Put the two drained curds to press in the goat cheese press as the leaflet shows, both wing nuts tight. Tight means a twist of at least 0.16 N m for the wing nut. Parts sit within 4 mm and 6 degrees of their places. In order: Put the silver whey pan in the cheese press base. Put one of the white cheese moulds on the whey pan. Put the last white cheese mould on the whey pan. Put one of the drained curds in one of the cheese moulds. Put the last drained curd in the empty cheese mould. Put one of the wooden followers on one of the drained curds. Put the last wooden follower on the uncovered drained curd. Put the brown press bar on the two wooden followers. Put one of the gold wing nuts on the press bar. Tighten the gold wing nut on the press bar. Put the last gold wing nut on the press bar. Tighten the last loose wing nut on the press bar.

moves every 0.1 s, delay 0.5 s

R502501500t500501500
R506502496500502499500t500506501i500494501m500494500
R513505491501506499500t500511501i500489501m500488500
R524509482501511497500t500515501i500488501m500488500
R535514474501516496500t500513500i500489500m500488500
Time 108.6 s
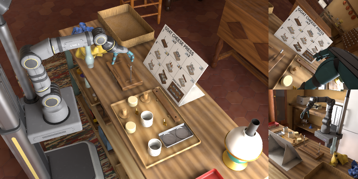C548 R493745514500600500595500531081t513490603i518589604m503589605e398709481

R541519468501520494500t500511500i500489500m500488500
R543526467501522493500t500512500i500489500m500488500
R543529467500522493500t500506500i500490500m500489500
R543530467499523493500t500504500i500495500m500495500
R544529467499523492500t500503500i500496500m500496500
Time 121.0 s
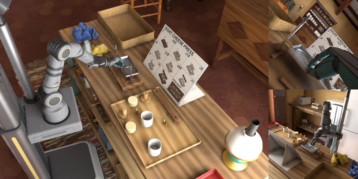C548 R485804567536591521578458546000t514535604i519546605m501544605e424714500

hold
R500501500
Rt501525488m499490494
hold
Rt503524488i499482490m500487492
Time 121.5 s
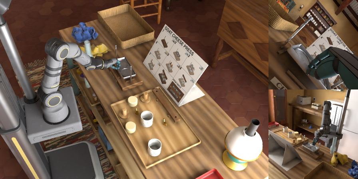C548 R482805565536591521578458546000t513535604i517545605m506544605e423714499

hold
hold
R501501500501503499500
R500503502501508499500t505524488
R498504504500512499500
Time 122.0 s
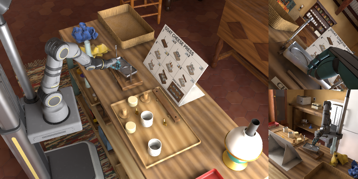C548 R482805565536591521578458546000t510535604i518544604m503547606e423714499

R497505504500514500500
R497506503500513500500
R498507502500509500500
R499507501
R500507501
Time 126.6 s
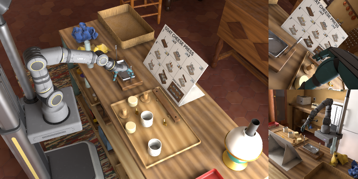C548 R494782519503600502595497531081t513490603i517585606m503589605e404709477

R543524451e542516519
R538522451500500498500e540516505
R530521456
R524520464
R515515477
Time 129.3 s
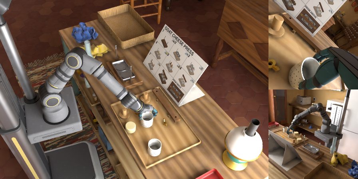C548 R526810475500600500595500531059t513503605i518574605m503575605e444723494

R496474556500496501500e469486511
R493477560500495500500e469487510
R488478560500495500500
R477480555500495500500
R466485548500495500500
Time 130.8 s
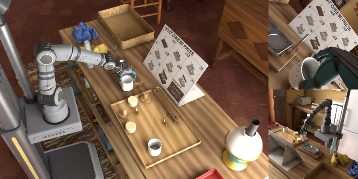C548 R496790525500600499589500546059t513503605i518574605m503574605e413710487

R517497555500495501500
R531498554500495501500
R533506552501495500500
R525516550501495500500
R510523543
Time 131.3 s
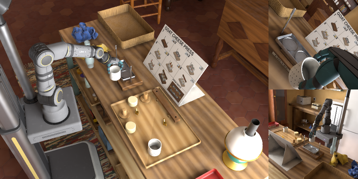C548 R480791548501600499585500553059t513503605i518574605m503574605e410709484

R498524534
R494517521
R497509510
hold
hold
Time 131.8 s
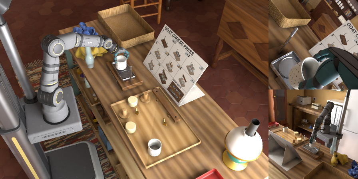C548 R489793571500600499581501559059t513503605i518574605m503574605e417715506

Rt502516500i499489500m501494500
hold
hold
hold
R503501499
hold
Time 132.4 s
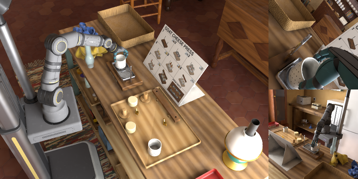C548 R487798578500600499580500559059t513503605i518574605m503574605e418718514

hold
hold
hold
R502503500
R502505500
R502507500t500517500
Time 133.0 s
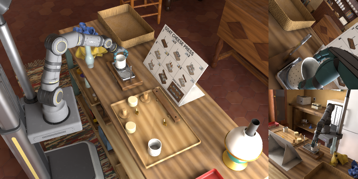C548 R487798578500600500580500559059t514502605i518573606m504574605e418718513

R502507500
R502507499
R502506499
R503506499
R503506500
R503505500
hold
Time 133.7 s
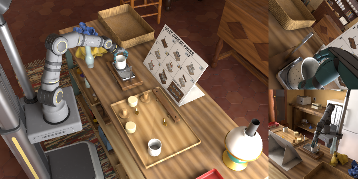C548 R487799578500600500580500559059t514502605i518573606m504574605e419719514

hold
R502501500
hold
hold
hold
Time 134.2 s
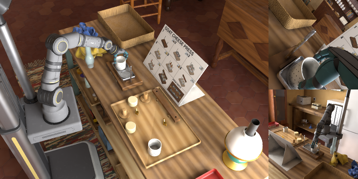C548 R487801578500600500580500559059t514502605i518573606m504574605e419719515

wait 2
Rt500509501i499494500m500497500
R503501499t500501500i500499500m500499500
Rt500499500i500501500m500501500
Rt500499500i500502500m500502500
R502501500t500499500i500502500m500503500
R502499500t500498500i500503500m500503500
R502492500t500492499i500510500m500510500
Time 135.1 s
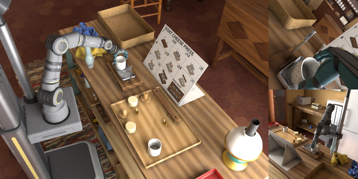C548 R487801578500600499580500559060t513502605i517573606m504574606e419719515

R503482498t500491499m500512500
R509472488500501500500i500507499
R515466475500502500500i500504498
R522467460500504500500
R525472449500506500500t500499500
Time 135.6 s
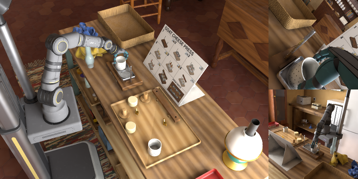C548 R487800578500600499580500559066t513499605i518577606m504578606e419719514

R525482441500506501500
R524490437500507501500
R524497435500507500500
R523501435500507500500
R522503435499507500500
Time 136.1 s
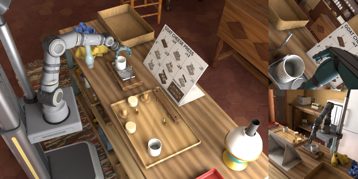C548 R492788569501600500582500557081t513491604i518585605m504589606e418715507

R522504434499507501500
R522505434499507500500
R523507434500507500500
R523507434500507500500
R522508434500507501500
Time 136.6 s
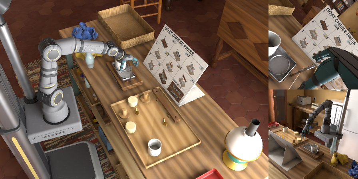C548 R501784541501600500588499548081t513490603i518585605m504589606e416711495

R522508434500507500500
R522509434500507500500
R523510435500507500500
R523511435499507500500
R523512435499507500500e522507499
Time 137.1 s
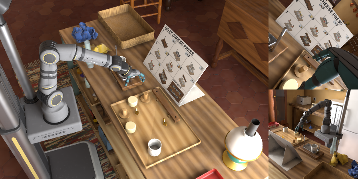C548 R510785513500600500592500539081t513490603i518585605m504589606e417711489

R522512435500507500500
R523514436500507499500
R523515436500507499500
R523517437500507499500
R522519437500507500500
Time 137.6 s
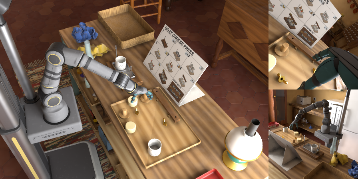C548 R519789484500600500596500529081t513490603i518585605m504589606e425713489

R521521438
R519522439499503500500
R515521446499502499500
R510518457e515519478
R506512473
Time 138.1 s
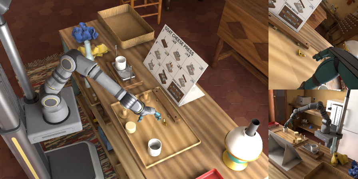C548 R528795456500600501598500519081t513490603i518585605m504589606e440720486

hold
hold
hold
hold
hold
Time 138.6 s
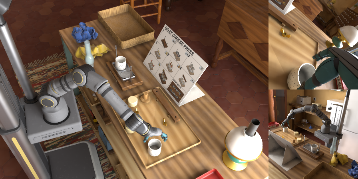C548 R534803433500600500599500515081t513490603i518585605m504589606e453732475

hold
hold
R501501501
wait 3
R502510500t500504501i500499500m500498500
R502518500500500501500t500510501i500494500m500492500
R502521500t500513501i500491500m500489500
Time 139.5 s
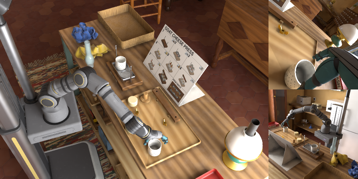C548 R534804431501600500599499515081t513490603i518585605m504589606e455734474

R502516500m500489500
R502509500t500508500i500493499m500490500
Rt499498500i500502500m500502500
Rt499502501i500497501m500501500
R501502500t500510502i500494501m500499500
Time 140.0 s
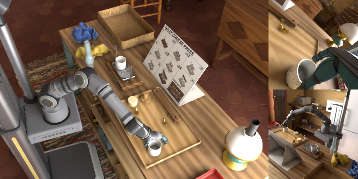C548 R534807431500600500599500515075t513495604i517580607m504584606e455734474

Rt501517500i500489500m500493499
hold
Rt500512499i500489499
R502499500
R501492500
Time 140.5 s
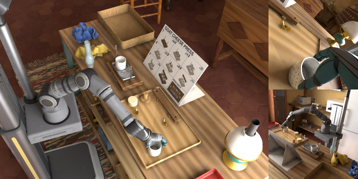C548 R534810431500600500599500515064t512500606i518576606m504578606e456736473

R500482501t501515499i499490500m500495500
R496467505500499500500
R490456510500498500500
R482451520500497500500
R476453530500497500500
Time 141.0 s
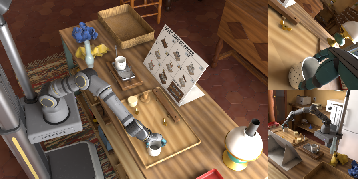C548 R534809431500600500599500515059t512503605i518574605m504575605e456736473

R471460539501496501500
R469467545501496501500
R468473550501496501500
R468478553500496501500
R468481555500496501500
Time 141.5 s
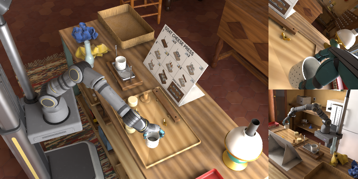C548 R530793436500600500599500517059t513503605i518574605m503575605e450728476

R468484556500495501500
R469486557500495501500
R470488558500495501500
R471490559500496501500
R472491559500496501500
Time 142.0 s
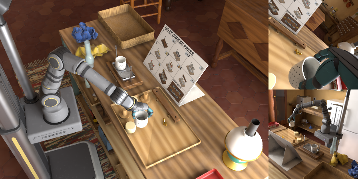C548 R516779456500600500597500522059t513503605i518574605m503575605e429714483

R473492559501496500500
R474493560501496500500
R475495561501496501500
R477497561500496501500
R479499562500496501500
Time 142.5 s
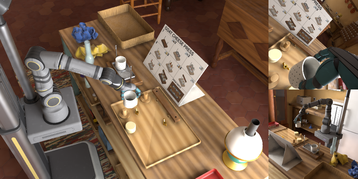C548 R502773481500600500596500529059t513503605i518574605m503575605e406709478

R482502563500496500500
R486505564501495500500
R491509565501495500500
R498514564501496501500
R505521562500496501500t500515500i500489500
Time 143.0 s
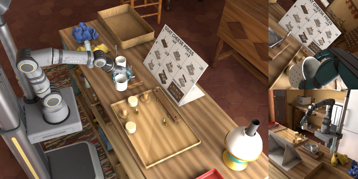C548 R490770508500600500594500534059t513503605i518574605m503575605e395710476

R514528557501496500500
R521535552501496500500
R525542544501497500500
R526548536501497500500
R520547526
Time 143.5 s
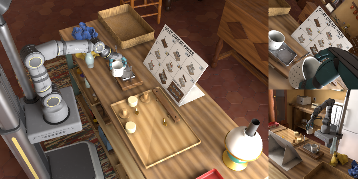C548 R485773536500600500592501540059t513503605i518574605m503575605e400709481

R513541517
R507527509
hold
hold
hold
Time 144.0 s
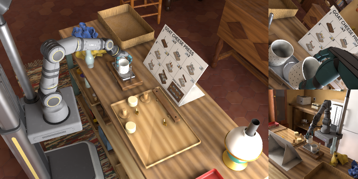C548 R494789557499600500590501545059t512503605i518574606m503575605e419712494

hold
hold
hold
R502501499
hold
hold
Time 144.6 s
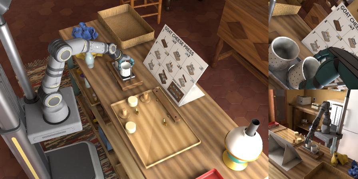C548 R496798560500600500589500545059t512503605i518574606m503575605e426715499

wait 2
R502503500498500502500
R503505501497500503500
R503506502497500504500
R503506502498500503500
R503506501
R502506500499500501500
R502506500
R502505500
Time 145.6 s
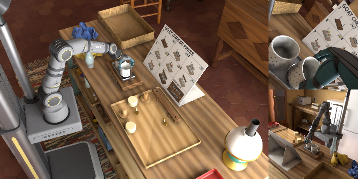C548 R496799560497600498589503545059t512503605i518574606m503575605e427715499

R502504500
hold
hold
hold
hold
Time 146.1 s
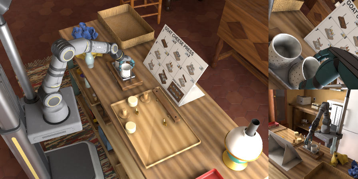C548 R496801560495600496589506545059t512503605i518574606m503575605e429717500

R502502500
R503502501
R503502502
R504502502
R503502502t502516500i498490500m501495500
R502502501501500499500
R500502500502500498500
R499502499502500497500
R499503498502500496500
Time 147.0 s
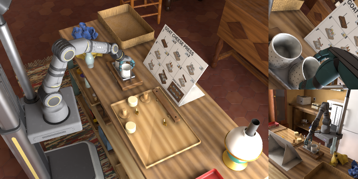C548 R497801561495600496589506545059t512503605i518574606m503575605e430717501

R499504498502500496500
hold
hold
R503502500499500502500
hold
